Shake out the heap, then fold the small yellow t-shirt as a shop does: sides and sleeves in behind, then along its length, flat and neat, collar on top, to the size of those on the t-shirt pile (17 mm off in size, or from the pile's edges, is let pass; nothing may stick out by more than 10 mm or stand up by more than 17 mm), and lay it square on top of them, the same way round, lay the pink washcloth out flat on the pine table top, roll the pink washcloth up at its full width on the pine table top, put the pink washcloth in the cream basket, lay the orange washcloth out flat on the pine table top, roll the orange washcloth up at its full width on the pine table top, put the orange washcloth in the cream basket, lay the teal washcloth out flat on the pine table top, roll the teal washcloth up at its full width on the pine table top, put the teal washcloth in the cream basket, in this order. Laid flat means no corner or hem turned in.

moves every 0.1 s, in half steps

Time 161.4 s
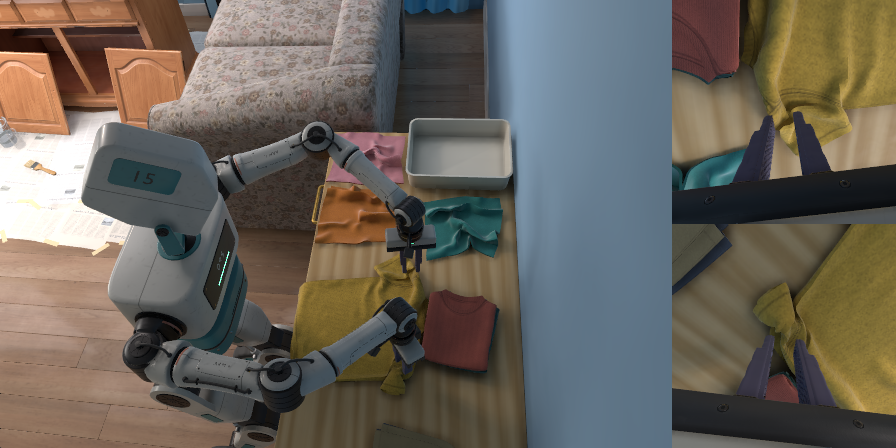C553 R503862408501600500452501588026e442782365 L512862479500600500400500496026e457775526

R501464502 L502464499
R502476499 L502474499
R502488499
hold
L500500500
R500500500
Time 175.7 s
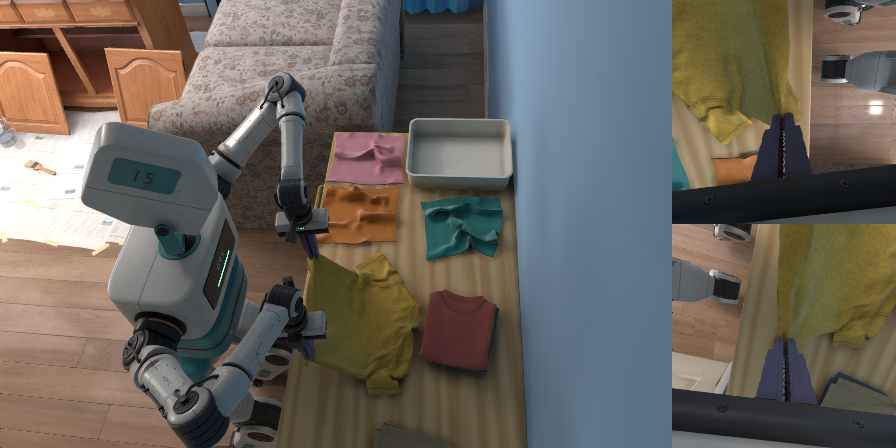C553 R447834404505600500600495499003e413748337 L447835476505600500400505501003e437753550

R507428500499500496500 L509430499499500496500
R507428500499502496500e476472505 L509430499501502494500
R506430498498502494500e473470504 L509430499501502492500
R503430498499502491500 L510428497501502492500
R503428498500502490500 L509428496500502490500
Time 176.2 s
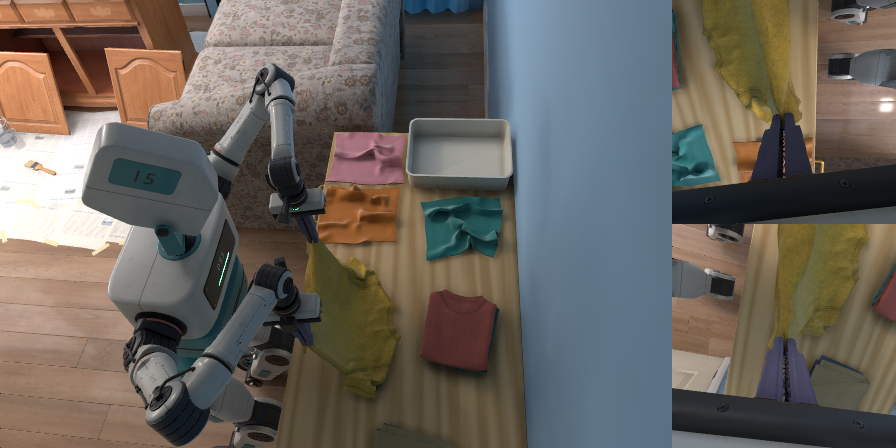C553 R449813403511599500599489498003e406741337 L450813476512599500401512502003e431746550

R502428496499504488500 L509430496499504488500
R499428496499504488500 L512430496500504486500e479472495
R498428497500506486500 L512428496500504486500e478470493
R498428497500506486500 L511428495500506486500e480474492
R497428495500506486500 L511428492500506483500e481478491
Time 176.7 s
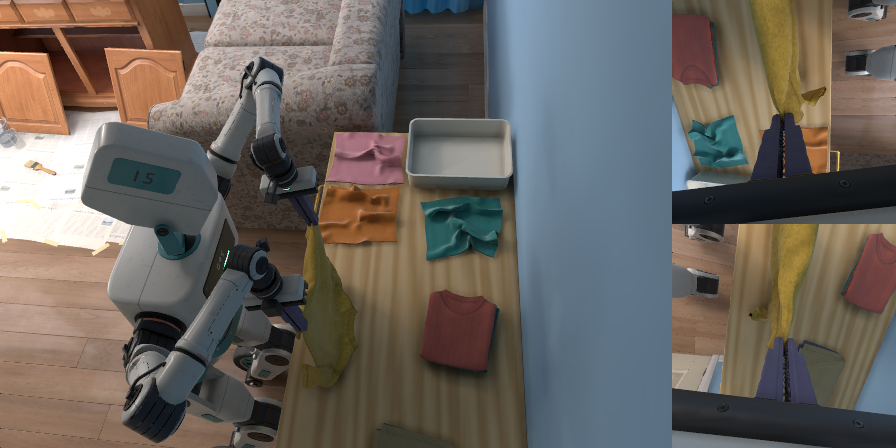C553 R448793402523597499597477494003e398735337 L453793475524597499403524506003e425739549

R497428495498508484500 L514428492499506481500e481478491
R495428493497508485500 L516428491499508481500e483480493
R493428493497510485500 L517428490499510481500e483482493
R491430491498512484500 L521430488498512480500
R489436488498516487500 L527436483497516478500
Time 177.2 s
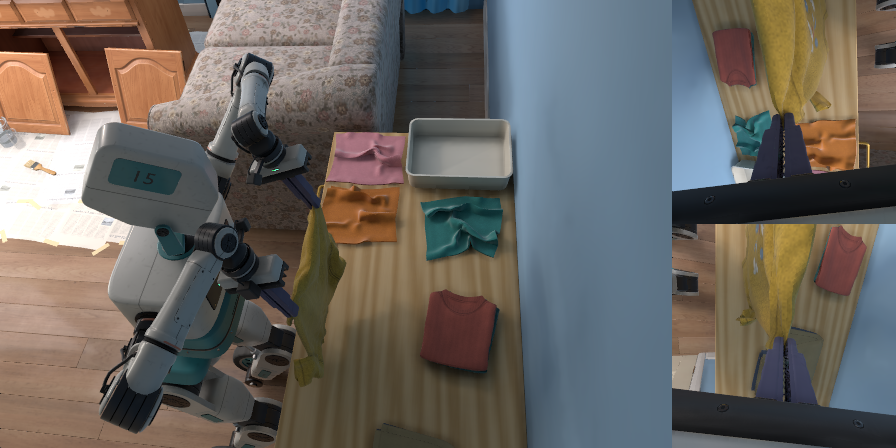C553 R447773401537593495592463486003e390730339 L457773472540591494410541514003e421734547

R487448485499520491500e472476515 L536448474497520478500
R484464482498524497500 L544464466496522481500
R479478478499528498500 L549478458498526484500
R478486476498530501500 L550488452501528487500
R475490476501532504500 L548490446502528489500
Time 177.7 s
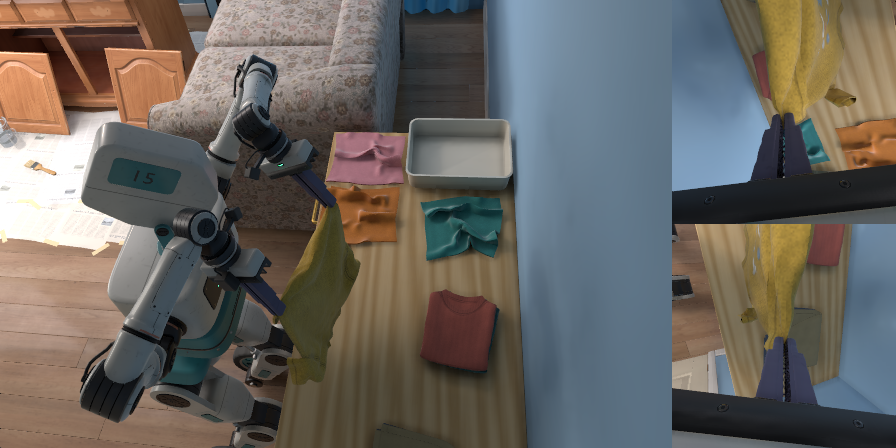C553 R442763395538591484585459466003e384725342 L469764462552584482422554532003e425734544

R475492479501532504500 L547492445502528489500
R476494480502532503500 L544494441500526490500e521502475
R477494482502532503500 L541494441500526490500
R477494485502530503500 L540494439500526490500
R479496488502530503500e485490513 L539496438500526490500
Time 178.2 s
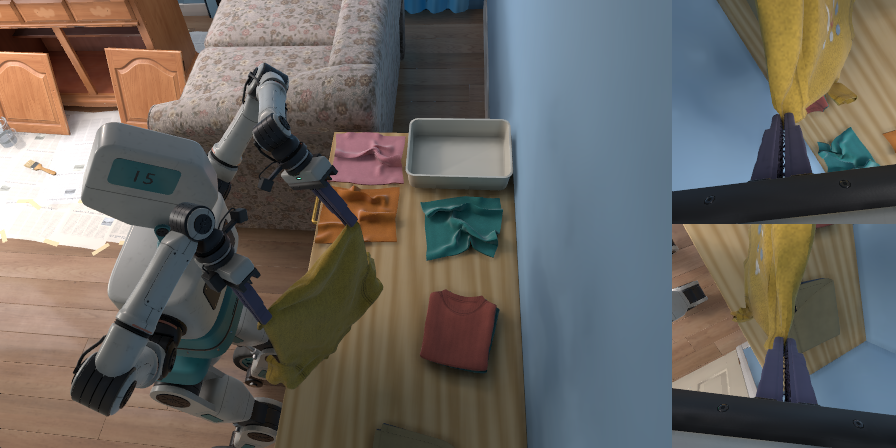C553 R435761390529593476572463441003e380723344 L481762446553580470438560551003e432735535

R480496490502532503500e491492511 L538498436501526492500
R480496490502532503500e506498505 L534498434500526493500
R481498491502530503500e510498503 L533498432499526491500
R484500494502530503500 L530498432497526490500
R483500497502532503500 L526500433499526491500
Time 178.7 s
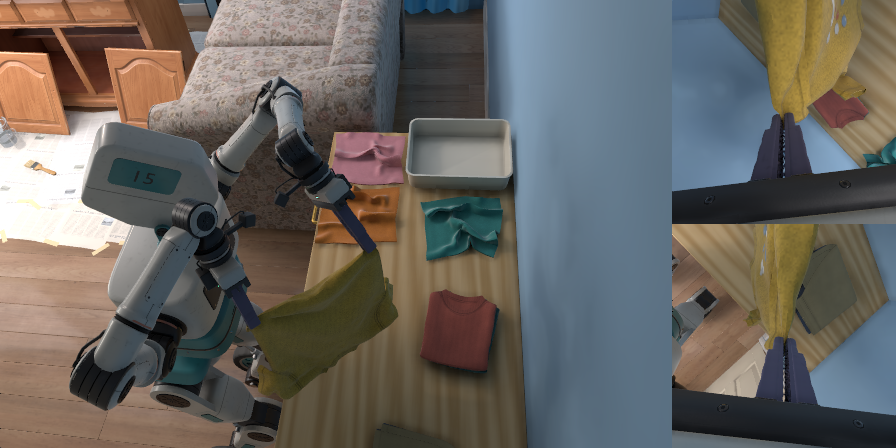C553 R430761388518594472553466422003e380722346 L490761427549576458457564564003e439737524

R484500499503532500500 L523500432497526492500
R487502499503532500500 L522500430497526492500
R488502501504530502500 L520502429496526491500
R492502503504530502500e492490516 L519502430496526491500
R493502505503532500500 L516502430497524492500
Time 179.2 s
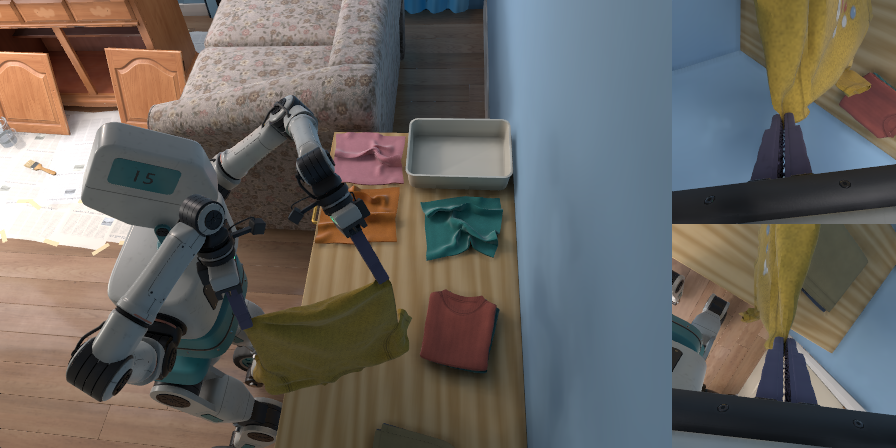C553 R427761388509595471530469410003e379720350 L495762410543572446476567571003e446742512

R493502505503532500500 L510502429497524492500
R495504503503530500500 L509504427496524491500
R499506506504530499500 L508506428497524492500
R500506507504530499500 L504506433497524492500
R501506504503526500500 L500506438497522492500
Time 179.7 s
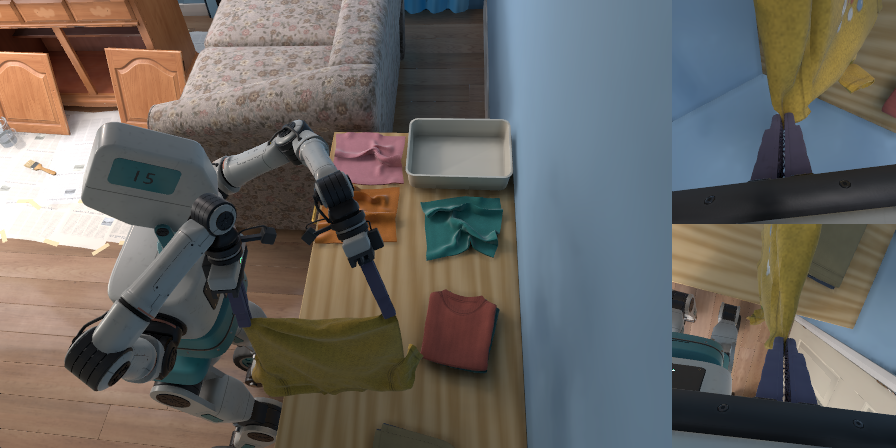C553 R426762389500596473500473404003e379718353 L498763389533568435500569572003e450748496

R501504504503522500500e511502502 L498504450497516495500
R501504504503516500500 L498504462498512497500
R501502502502510499500 L499502478498508497500
L500500493
hold
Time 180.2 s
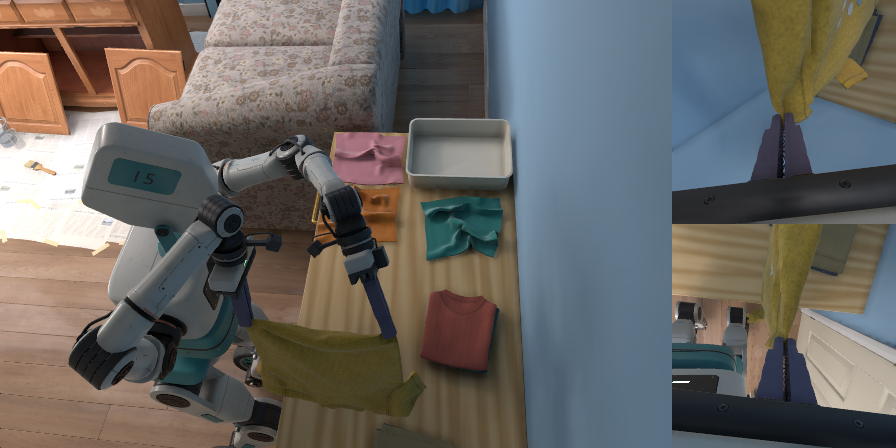C553 R426763390496597474487474404003e380718354 L497764380528566430509570570003e450751489

hold
hold
hold
hold
hold
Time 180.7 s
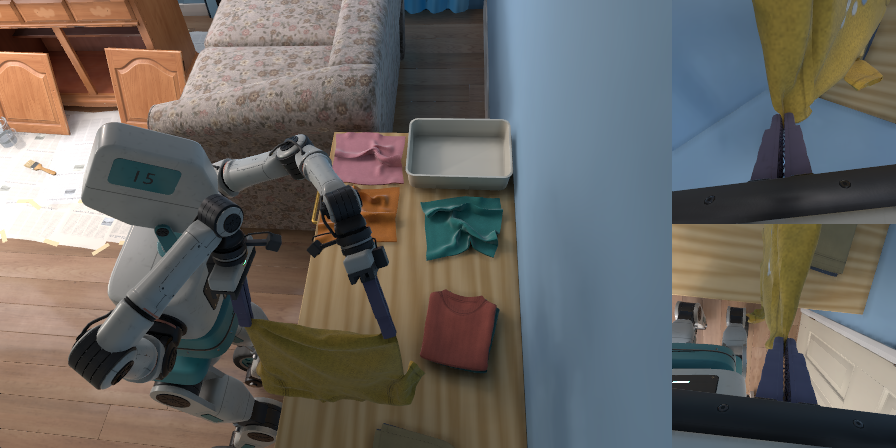C553 R426763390496597474487474404003e380718353 L497764380528566430509570570003e450751489

hold
hold
hold
hold
hold
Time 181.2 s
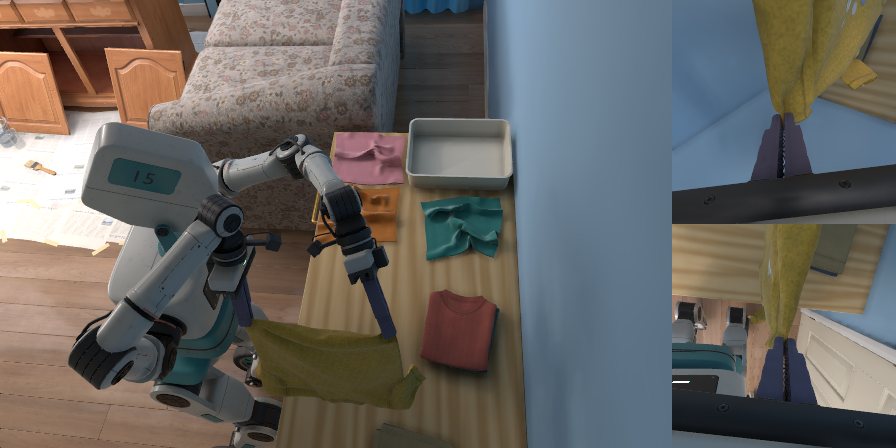C553 R426763390496597474487474404003e380718353 L497764380528566430509570570003e450751489

hold
hold
hold
hold
hold
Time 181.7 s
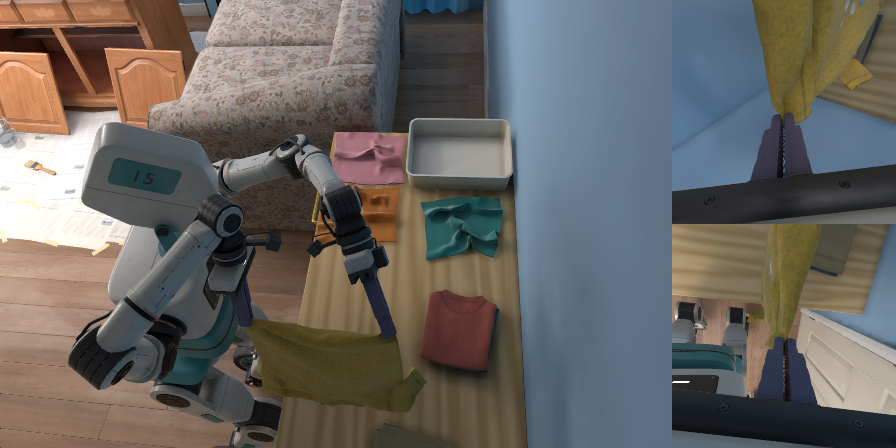C553 R426763390496597474487474404003e380718353 L497764380528566430509570570003e450751489

hold
hold
hold
hold
hold
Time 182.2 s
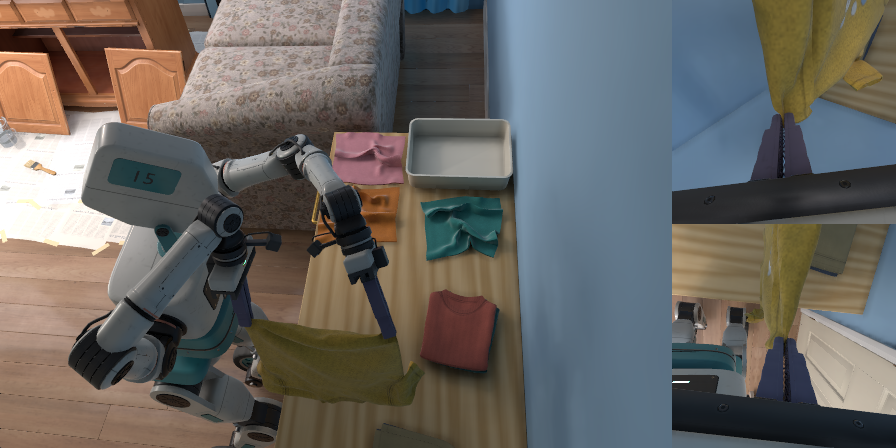C553 R426763390496597474487474404003e380718353 L497764380528566430509570570003e450751489

hold
hold
hold
hold
hold
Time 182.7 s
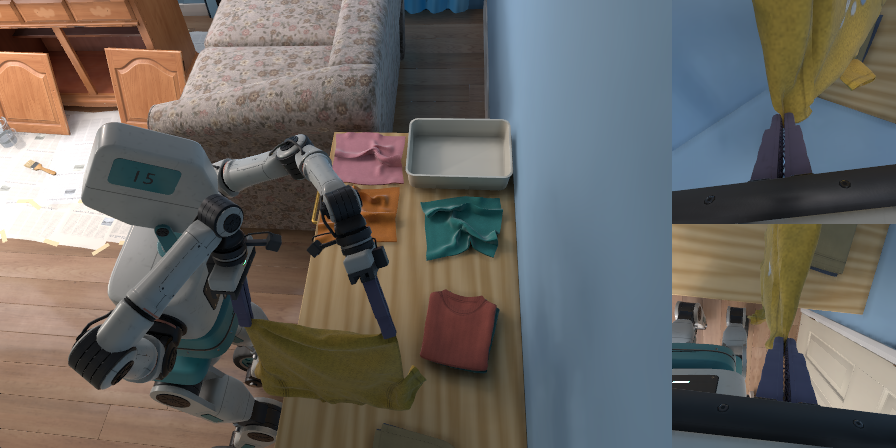C553 R426763390496597474487474404003e380718353 L497764380528566430509570570003e450751489

hold
hold
hold
R504502495 L505496497499500498500
R507504490 L511494492499498496500
R516510484503500500500 L518504484499496496500
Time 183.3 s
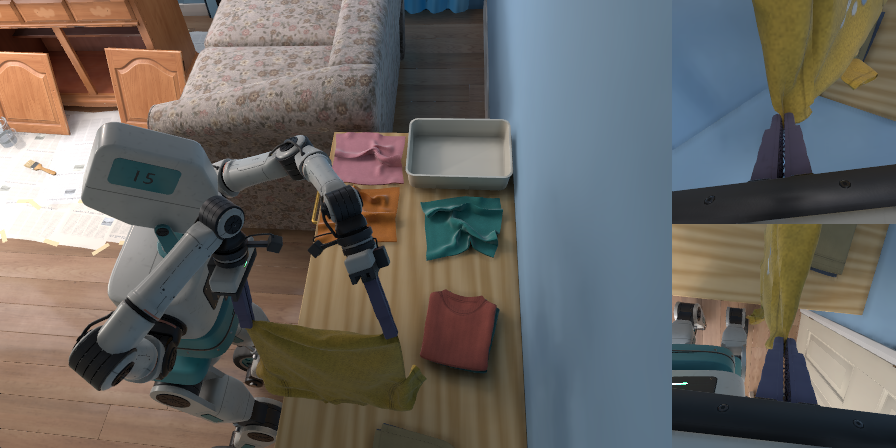C553 R427763389496597474487474404003e380718353 L499764379529565430509571570003e449751488

R524516483 L523514481498496494500
R530524481504500499500 L530522481498494494500
R534526483 L534526483498494494500
R533530484503500498500 L534528486498494494500
R532532490503500498500 L532532490498496494500
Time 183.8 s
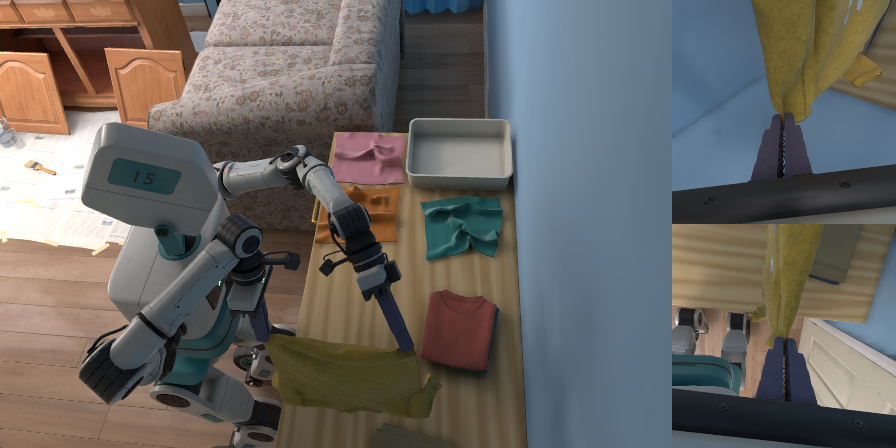C553 R435770384497597478487477403003e385722348 L506770374536563431509571570003e450754483

R524538495504500499500 L527538496499496496500
R517542503e522518482 L518542502
R510540515504500499500e528520485 L512540513503500500500
R509536526e524512495 L509538526504502502500
R509534533 L507534534504504502500e511506536
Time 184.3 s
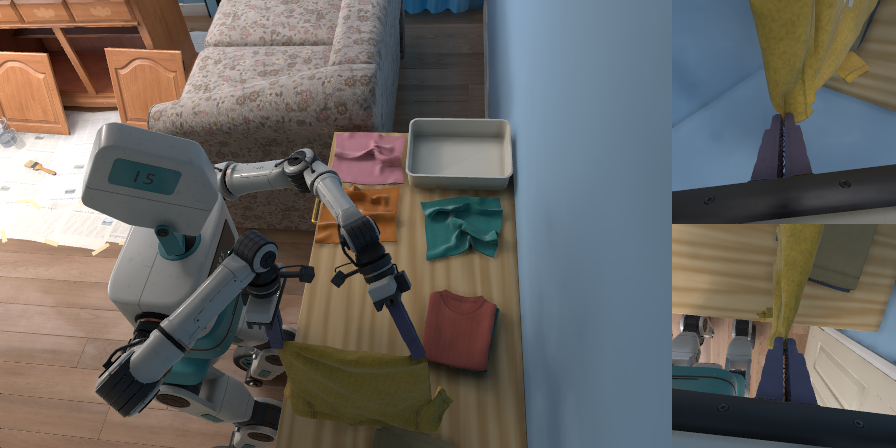C553 R439781386497598481487481403003e391726345 L511780376538563432509570571003e453759486

R507530537502500499500 L507530537e512504538
R505530538 L507528537504502502500
R505528538504502499500 L505530538505504504500
R507530537 L505530538505504504500
R506530535 L504532537504502502500
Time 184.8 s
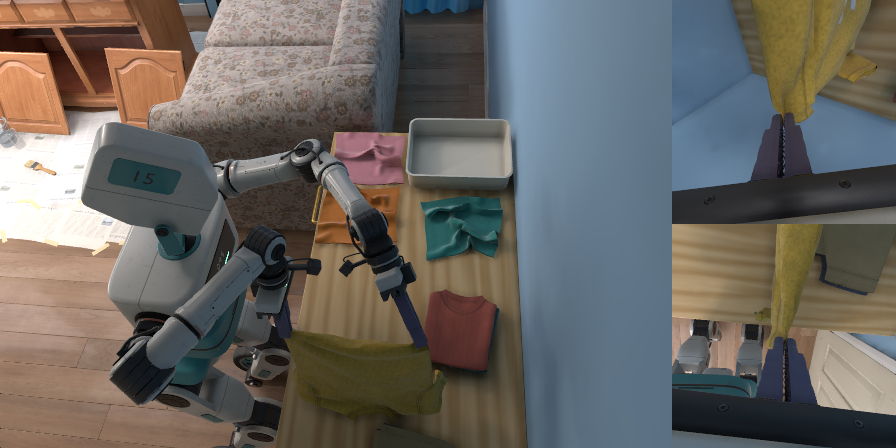C553 R441789397497598482487482402003e396725350 L513789387534567434510568573003e456762496

R504530537 L506532535506502501500
R504530537503500500500 L506530535507504503500
R504530537 L504530537508504504500
R504530537 L504530537507504503500
R504530537502500499500 L505530538507502503500
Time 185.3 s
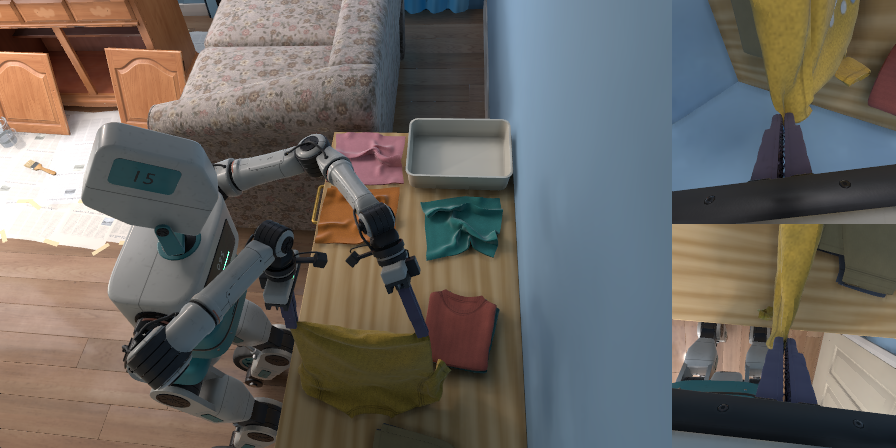C553 R442797406497599483487483402003e402725356 L515797397531571437511564576003e458765504

R505530538 L505530538507502503500
R505530538 L504530537508504504500
R505530538504500499500e515500528 L505530538510504503500
R504528537 L505528538510502503500
R504528537 L504530537510502503500
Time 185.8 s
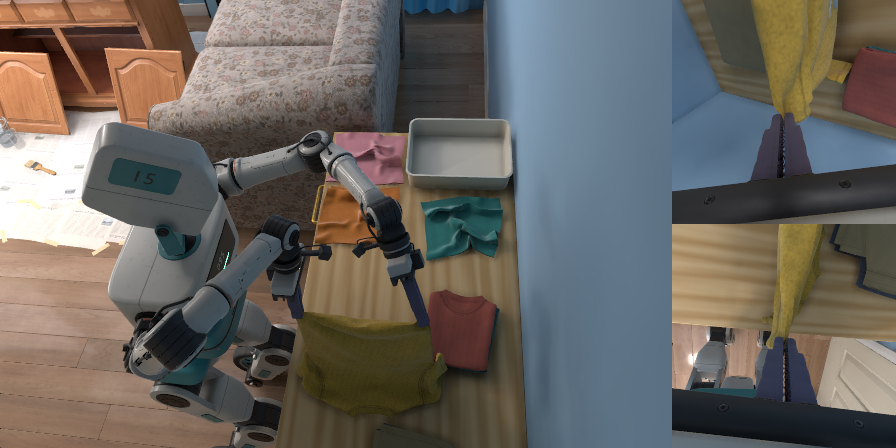C553 R444806417497599485487485402003e407725364 L516805407527576441511558581003e458768509

R505530538 L504530537508504504500
R507532537502500499500 L504532537508504504500
R506530535 L504530537510502503500
R504530537504500499500 L504530534510502503500
R504532537 L506532535510504503500
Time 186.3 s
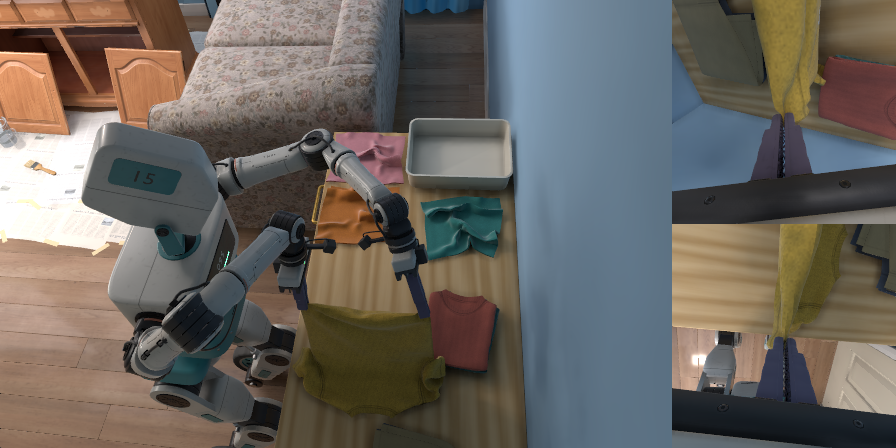C553 R445814427498599486487486402003e413727372 L517814417523582447511552585003e459771513

R504532534504500499500 L507534537511504505500
R506532535504500499500 L504534537511502505500
R504532534504500499500 L504532534510502503500
R503530532504500499500 L504530534510502503500
R504526529504500499500 L504526529510502503500
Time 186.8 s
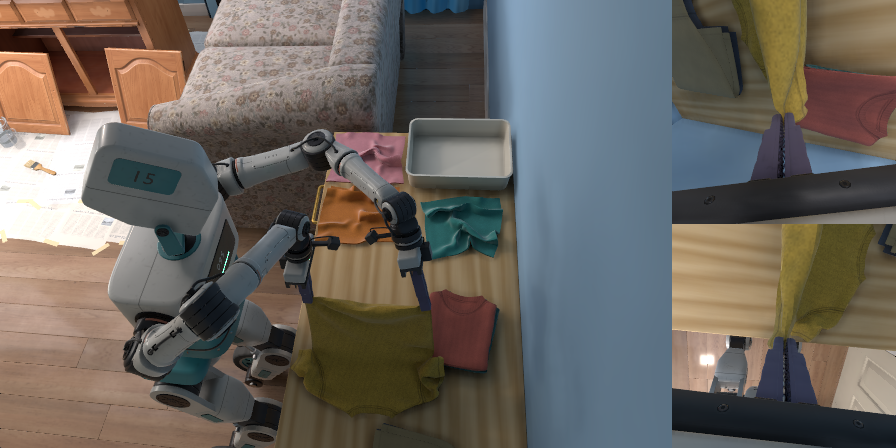C553 R446823436498599489487489401003e419730379 L519823427519587454512544589003e459774516

R503520522504500499500 L502520520510502503500
R502514516 L502514516
R500508507 L501508509503500500500
hold
R500500500
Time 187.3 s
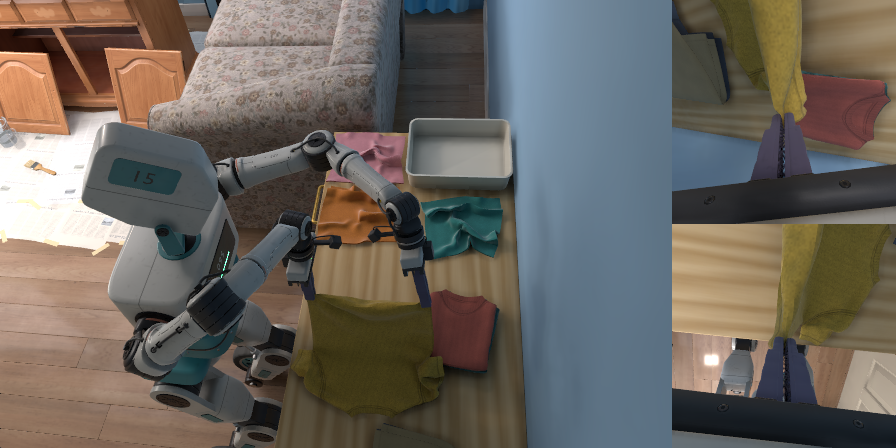C553 R447826440498600491487491401003e421731382 L519826430517589458512541591003e459774516

hold
hold
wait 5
R502504506502500499500 L501504504
R504508512503502498500 L501510512503500500500
R506516518504502499500 L503518518506500501500
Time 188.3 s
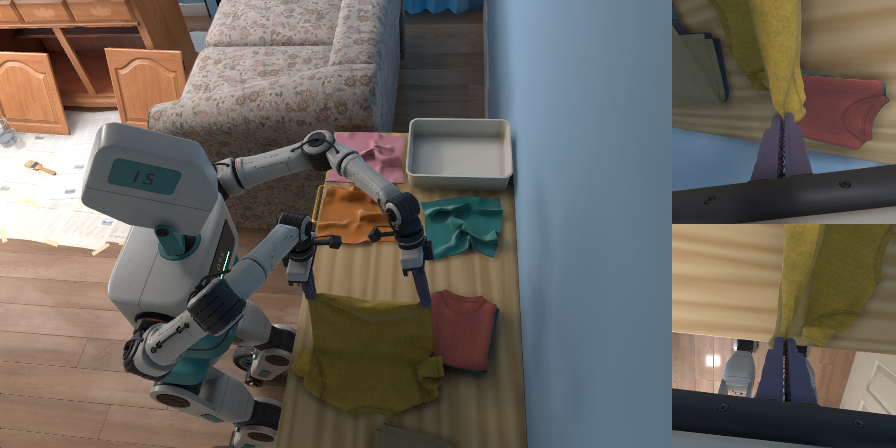C553 R447827441499600492487492401003e421732382 L519827431517589459512540591003e459775516

R506522523506500498500 L503522522508502501500
R505528528506500498500 L505528528508502501500
R505528531509500499500 L505530531510500500500
R506528533509500499500 L504530534513500501500
R505530531509500499500 L505530531516500501500
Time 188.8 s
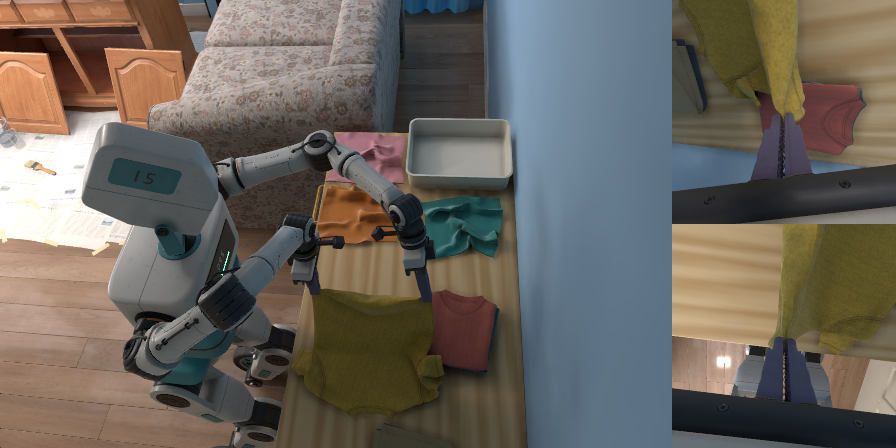C553 R449834449500600498486498401003e425735386 L521835439516593466513532594003e459776517

R504530534509500499500 L505530531514500500500
R506530533509500499500e510512517 L505530531514500500500
R505530531509500499500e510512517 L504530534516500498500
R505530531510500497500 L505530531516502498500
R506530533512500499500 L505530531519500499500
